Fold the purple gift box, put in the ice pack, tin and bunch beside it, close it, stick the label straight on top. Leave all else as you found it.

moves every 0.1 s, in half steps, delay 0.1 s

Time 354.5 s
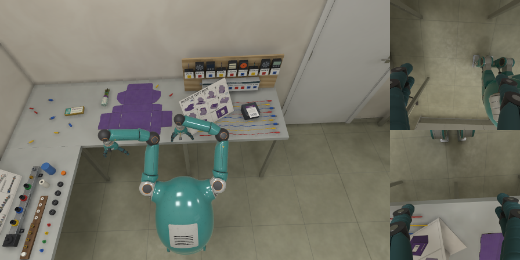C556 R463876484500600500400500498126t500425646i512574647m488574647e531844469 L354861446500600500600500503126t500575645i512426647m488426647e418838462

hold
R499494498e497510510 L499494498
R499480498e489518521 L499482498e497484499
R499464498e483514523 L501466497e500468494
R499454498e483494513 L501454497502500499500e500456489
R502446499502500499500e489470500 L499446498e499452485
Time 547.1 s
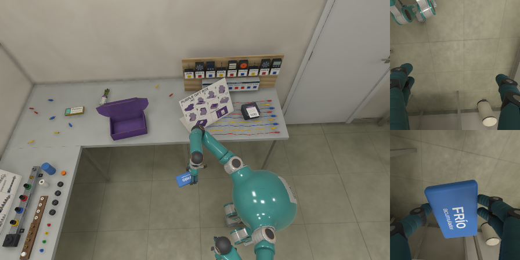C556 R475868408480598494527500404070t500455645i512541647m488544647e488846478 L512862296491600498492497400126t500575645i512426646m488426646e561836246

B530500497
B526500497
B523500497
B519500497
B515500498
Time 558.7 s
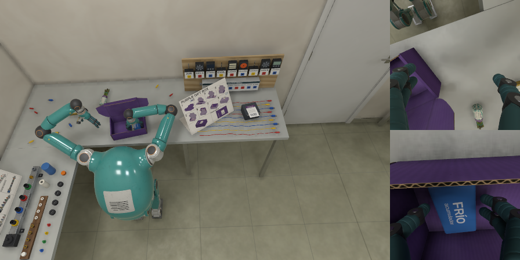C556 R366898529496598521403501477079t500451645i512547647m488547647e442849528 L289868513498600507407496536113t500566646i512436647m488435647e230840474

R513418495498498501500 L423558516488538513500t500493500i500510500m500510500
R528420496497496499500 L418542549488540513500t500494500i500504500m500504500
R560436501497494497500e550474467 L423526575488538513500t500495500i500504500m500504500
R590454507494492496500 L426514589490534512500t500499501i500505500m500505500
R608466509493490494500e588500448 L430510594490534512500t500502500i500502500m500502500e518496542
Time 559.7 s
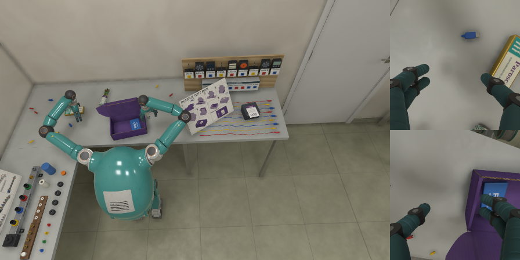C556 R405871530498599511407503463079t500451645i512547647m488547647e473843504 L248882548477597493451495587083t500550646i512451647m488451647e235845488

R539490503 L430508594492536514500
L430506594492534514500
L438506585492530512500
L450504572493526511500
R500500500 L472500545498516507500
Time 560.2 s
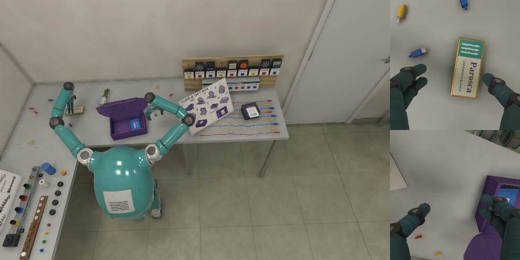C556 R412869531500600510408504461079t500451645i512547647m488547647e475844502 L229884572466594492479500598089t500554646i512447647m488447647e248848505

hold
hold
hold
hold
hold
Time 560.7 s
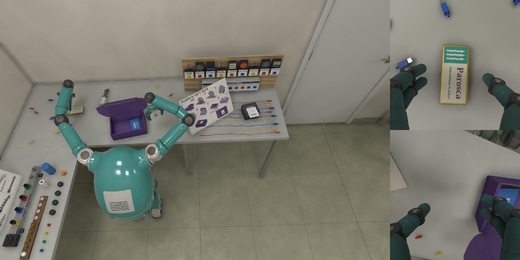C556 R412869531500600510408504461079t500451645i512547647m488547647e475844502 L227884575463593494484500599089t500554646i512447647m488447647e250848507

L501498502
hold
hold
hold
L502524499
L502548499
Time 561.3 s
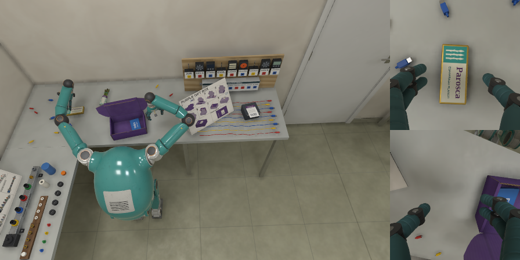C556 R412869531500600510408504461079t500451645i512547647m488547647e475844502 L227884576463593494484500599089t500554646i512447647m488447647e249849507

L500562500
L499566498
L499562498
L500552500
L500540500
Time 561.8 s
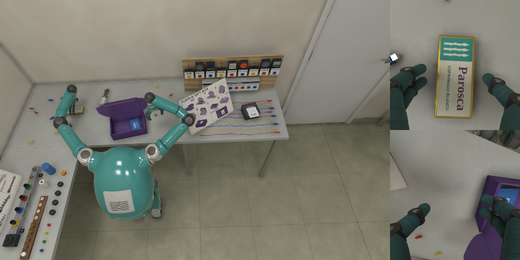C556 R412869531500600510408504461079t500451645i512547647m488547647e475844502 L227901576463593494484500599089t500554646i512447647m488447647e245855505

L500528500
L500514500
hold
hold
L500504500500500500500t500497499i500503499m500505500
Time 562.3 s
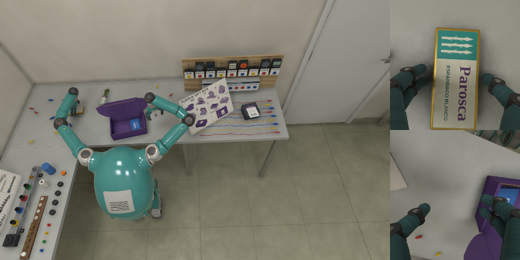C556 R412869531500599510408504461079t500451645i512547647m488547647e475844502 L227905576463593494484500599089t500554646i512447647m488447646e245856505

L500500500t500496499i500504499
Li500505500m500506500
Lt500497500i500506500m500506500
Li500506500m500506500
Lt500498500i500505500m500506500
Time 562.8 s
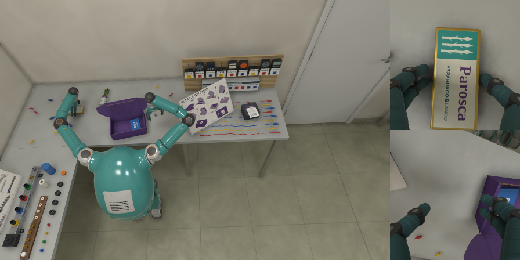C556 R412869531500600510408504461079t500451645i512547647m488547647e475844502 L227905576463593493484501599079t500549645i512454646m488452646e245856505

Lt500497500i500505500m500506500
Lt500497500i500505500m500506500
Lt500497500i500505500m500505500
Lt500496500i500500501m500505500
Lt500495500m500505500
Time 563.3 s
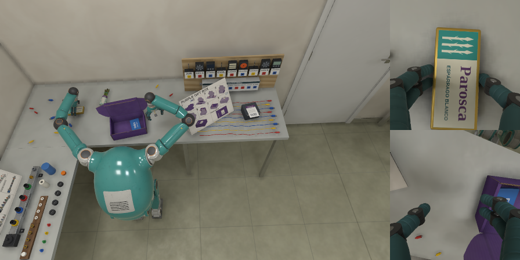C556 R412869531500600510408504461079t500451645i512547647m488547647e475844502 L227905576463593494484500599069t500545645i512458647m488459646e245856505

Lt500500501i500499500m500500501
Lt500495500i500505499m500504500
L497502499t500490499i500509499m500508500e500494500
Lt500485498i500512499m500512499
hold
Lt500485499i500512499m500512499
hold
L498486501
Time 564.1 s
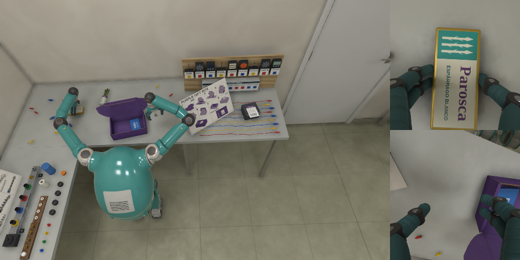C556 R412869531500600510408504461079t500451645i512547647m488547647e475844501 L227905575463593493484501599066t500543645i512460647m488460646e245855505

L498460501
L501434502
L504416500
L511412490501504502500
L524416472500512500500
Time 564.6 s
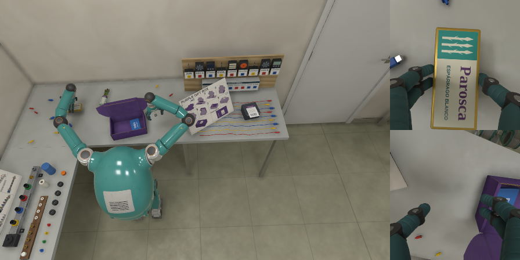C556 R412869531500600510408504461079t500451645i512547647m488547647e475844501 L227890575463593494484500599066t500543646i512460647m488460646e247849505

L536436453500518500500
L550464434500522500500
L559486423499526498500
L566494414497530499500
L572498407497534499500e460492432
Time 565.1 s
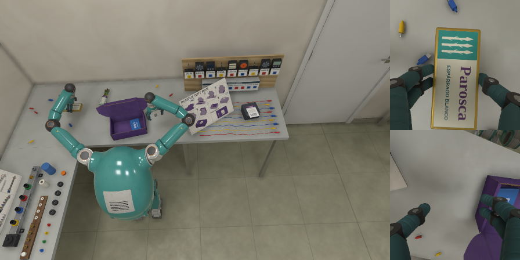C556 R412869531500600510408504461079t500451645i512547647m488547647e475844501 L239879559462593502505500600066t500543646i512460647m488460647e236845489

L575500402499534498500
L575500402499534498500
R500500500 L575500402497534499500
L575500404497534497500
L575498404497534497500
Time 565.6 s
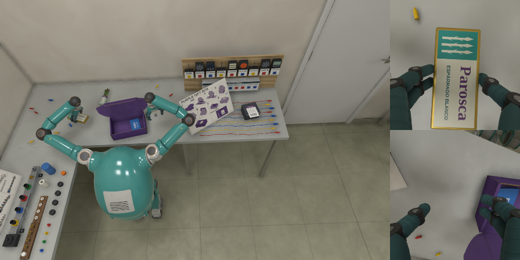C556 R412869531500600510408504461079t500451645i512547647m488547647e475844502 L259879534464592514537500593066t500543646i512460647m488460647e228844475

L576498406497536499500
L584500416497536499500
L596500431497538497500e519470516
L608498462497540497500
L614498492497538499500
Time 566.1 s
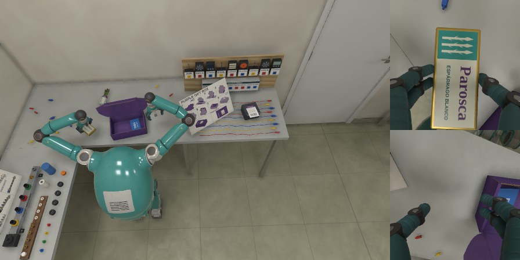C556 R412869531500600510408504461079t500451645i512547647m488547647e475844502 L283878512471592526566500575066t500543646i512460647m488460647e232839477

L619500516497536499500
L618500531497536499500e579460582
L616498536499536498500
L615498534499534498500
L615500534499534498500
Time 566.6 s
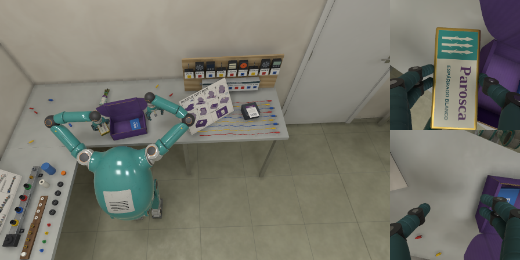C556 R412869531500600510408504461079t500451645i512547647m488547647e475844502 L314878519481593533588501548066t500543646i512460647m488460647e254829499

L609500535499534498500e579490552
L594498529501530497500e570492538
L574496522501524497500e555498529
L541498513e529500515
hold
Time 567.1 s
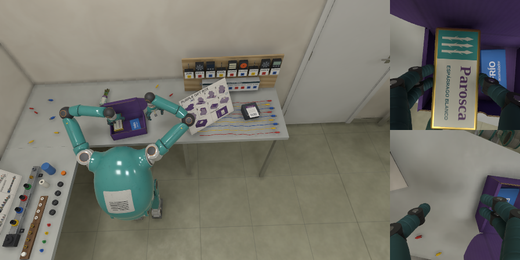C556 R412869531500600510408504461079t500451645i512547647m488547647e475844501 L339878527491593536597501524066t500543646i512460647m488461647e271828509

L500498500
hold
hold
L500502500
L501520508
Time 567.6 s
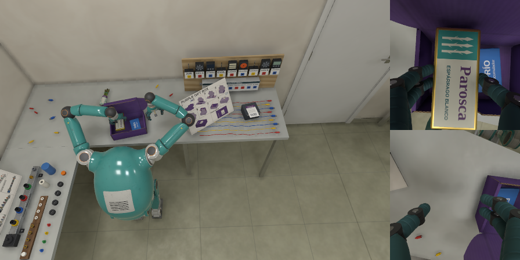C556 R412869531500600510408504461079t500451645i512547647m488547647e475844501 L340878527491593536597500524066t500543646i512460647m488461647e271828509

L503542514500502500500
L502558510
L501566502
L499566498e501524515
L498562501
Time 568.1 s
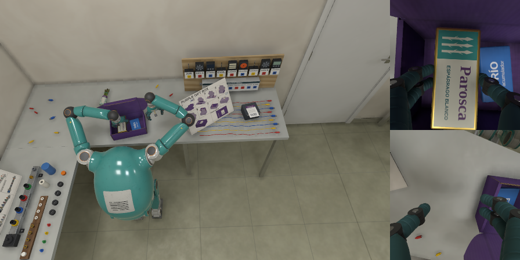C556 R412869531500600510408504461079t500451645i512547647m488547647e475844501 L340894529491593536597500523066t500543646i512460647m488461647e271835514

L500548504
L498536507
L498528505
L499522503
hold
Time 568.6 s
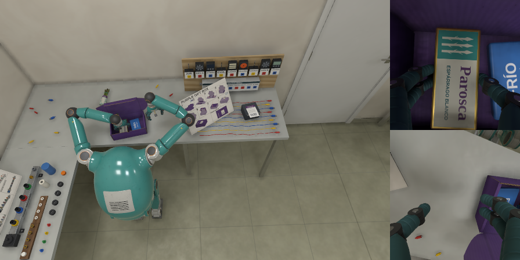C556 R412869531500600510408504461079t500451645i512547647m488547647e475844501 L340904530491593536597500523066t500543646i512460647m488460646e271840517

L500504500
hold
hold
L500498500
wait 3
L500500500t500488498i500509499m500510498
Lt500495500i500504500m500504500
Lt500501500i500499500m500499500
L500500500t500502500i500498500m500498500
Lt500503500i500497500m500497500
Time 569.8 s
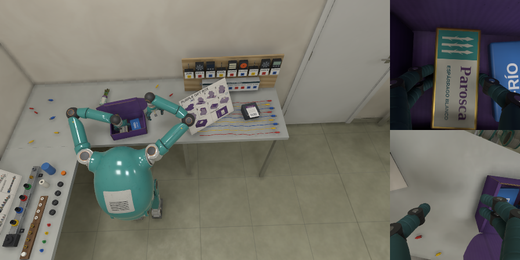C556 R412869531500600510408504461079t500451645i512547647m488547647e475844501 L340904530491593536597500523070t500546646i512459647m488459646e272840517

Li500497500m500497500
hold
Lt500499500i500498500m500498500
Lt500499500m500498500
hold
Li500499500
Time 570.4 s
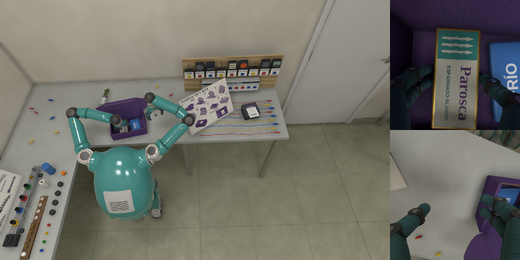C556 R412869531500600510408504461079t500451645i512547647m488547647e475844501 L340904530491593536597500523074t500547646i512456647m488456646e272840517

hold
hold
L499474498i500501500m500501500
L500446496t500492500i500506500m500506500
L502424493t500483498i500513499m500513499
L499416492t500473495i500520497m500521497
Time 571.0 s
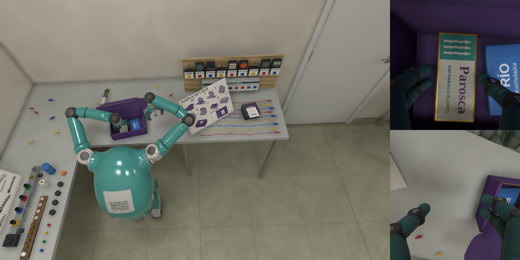C556 R412869531500600510408504461079t500451645i512547647m488547647e475844501 L340896530491593536597500523067t500543646i512459647m488458646e271836514

L475418486t500504500i500497500m500497500
L449430476499502503500e449468455
L415458467499504503500
L394486460499504503500
L383500460499506503500
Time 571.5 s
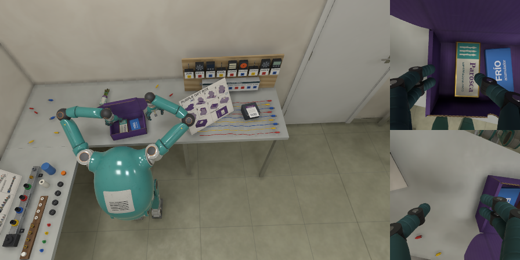C556 R413869531500599510408504461079t500451645i512547647m488547647e475844501 L326879523491593536598501521066t500542646i512459647m488459646e254832501

L382500463499506503500
L380498470497506503500e395540389
L383500488497506503500e411544386
L402500534499506503500e445540420
L425500579500506504500
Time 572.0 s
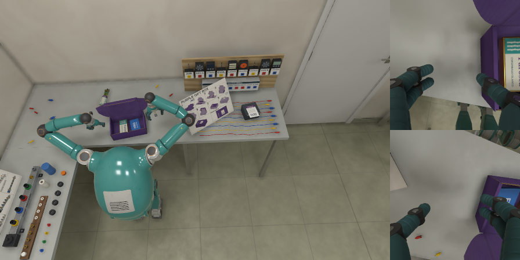C556 R412869531500599510408504461079t500451645i512547647m488547647e475844501 L294879517492593536599503515068t500543646i512458647m488458646e229843474

L448502609500506504500
L464502622500506504500
L472502626500506504500
L475502624501506504500e527500556
L481502627501504504500e533498560
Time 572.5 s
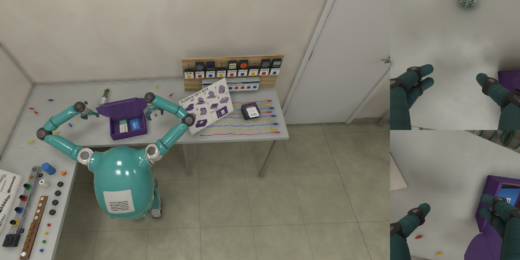C556 R412869531500599510408504461079t500451645i512547647m488547647e475844501 L281879546491594534599506509068t500543646i512458647m488458646e232846483

L487502626501504504500e542500568
L498508627501506504500
L508510627501506504500
L517514626501506504500
L522514624501506504500
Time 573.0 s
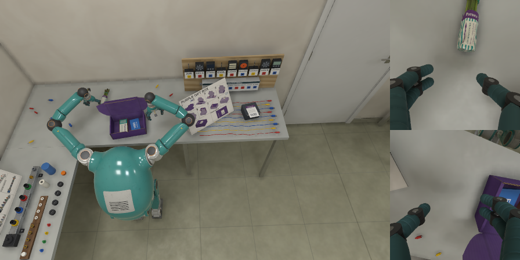C556 R412869531500599510408504461079t500451645i512547647m488547647e475844502 L279881580491594534600509504068t500543646i512458647m488458646e247847504

L523514613
L524512604503504503500
L521510590503504503500
L519506574503504503500
L517504562
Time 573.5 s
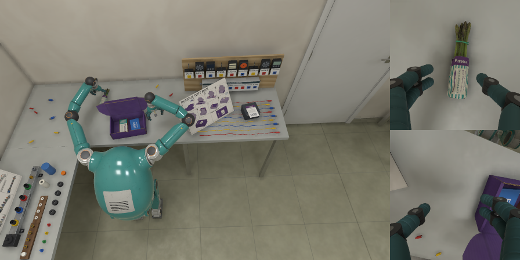C556 R412869531500599510408504461079t500451645i512547647m488547647e475844502 L284884608490594534599511500068t500543646i512458647m488458646e272850521

L512504538501502502500
hold
hold
hold
hold
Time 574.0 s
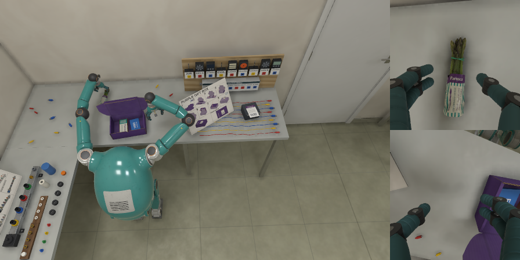C556 R412869531500599510408504461079t500451645i512547647m488547647e475844502 L285885615490593534599512498068t500543646i512458647m488458646e281851524

hold
hold
L502500499
hold
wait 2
L497522499500498500500
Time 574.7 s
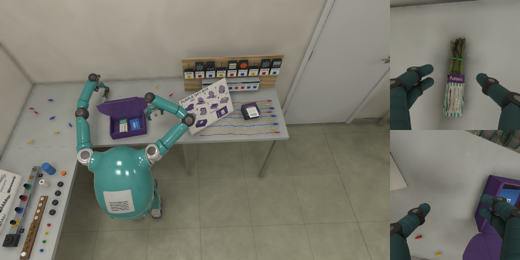C556 R412869531500600510408504461079t500451645i512547647m488547647e475844501 L286885615490593534599512498068t500543646i512458647m488458646e281851524

L497544497502496499500
L495560498502494499500
L497564497499496498500
L499560498
L500550500
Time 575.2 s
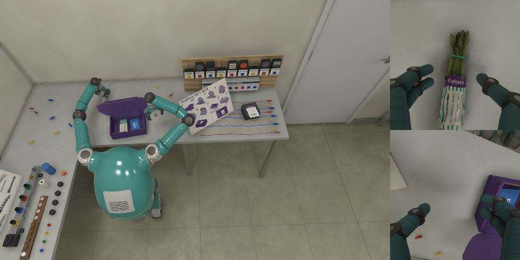C556 R412869531500600510408504461079t500451645i512547647m488547647e475844501 L285898614489593534599511502068t500543646i512458647m488458646e273858523

L500538500
L500526500
L500514500
hold
hold
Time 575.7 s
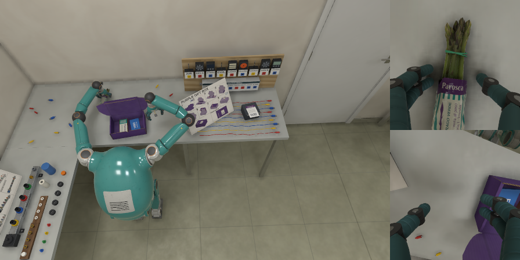C556 R412869530500599510408504461079t500451645i512547647m488547647e475844501 L285905614490593535599510502067t500542645i512458647m488458646e271860523

L498506501499500503500t500496500i500504500m500504500
L498502501t500495500i500505500m500505500
Li500505500m500505500
Lt500495500i500505500m500505500
Lt500495500i500505500m500505500
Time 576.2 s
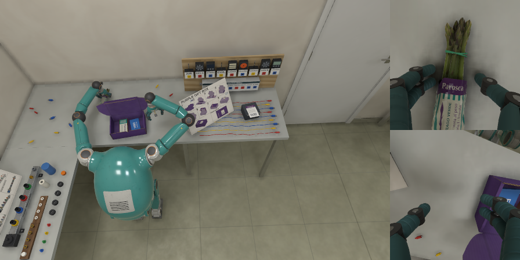C556 R412869531500600510408504461079t500451645i512547647m488547647e475844501 L285905614490593535599510502059t500539645i512463647m488463646e271860523

Lt500495500i500505500m500505500
Lt500495500i500505500m500505500
Lt500495500i500505500m500505500
Lt500495500i500505500m500505500
Lt500495500i500505500m500505500
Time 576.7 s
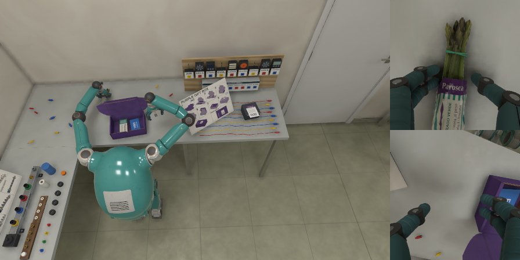C556 R412869531500600510408504461079t500451645i512547647m488547647e475844502 L285905614489593534599511502046t500533645i512470647m488469646e271860523

Lt500495500i500505500m500505500
Lt500495500i500505500m500505500
Lt500501500i500505500m500499500
Lt500498500i500501500m500501500
Lt500495499i500503499m500504499
Lt500491498i500505498m500507498
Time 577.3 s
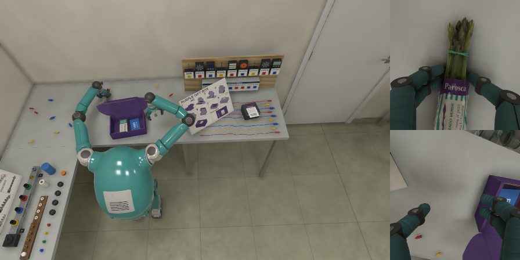C556 R412869531500600510408504461079t500451645i512547647m488547647e475844502 L285905614489593534599511502039t500529645i512474647m488473647e271860523

Lt500491498i500506498
Lt500491498i500507498m500507499
Lm500506499
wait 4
L497502499
hold
